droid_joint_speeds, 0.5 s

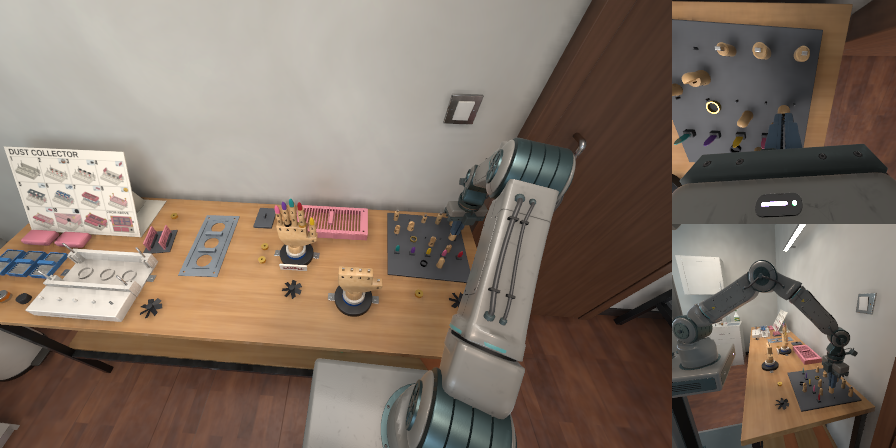R joints 19 55 2 79 -2 46 -24, 641 -183 70, 0 0 -100, 13 -99 0, 3. Torso joints 555. Base. Camera 2 158 784, 66 7 -75, 10 -99 0

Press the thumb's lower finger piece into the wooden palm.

[0.00, -0.17, 0.04, 0.17, -0.04, 0.00, -0.11, 1.00, 0.000, 0.000, 0.000, 0.000]
